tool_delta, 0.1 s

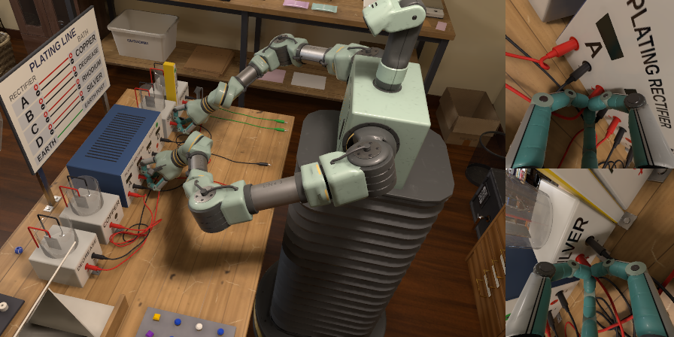R -224 943 1206, -72 67 16, 65 74 -15, 2, tips 0 -6 130, 8 5 133, -10 5 133. L -282 944 923, -71 69 13, -68 -72 12, 2, tips 0 6 129, 9 -5 133, -9 -6 132. Base. Camera 1829, 4 69 72, 100 -6 0

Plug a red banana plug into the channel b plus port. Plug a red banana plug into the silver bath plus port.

R500503499500500500498t500502499i491494493m510495493 L500498498500501500498t500498499i489506493m509506494 B501500500
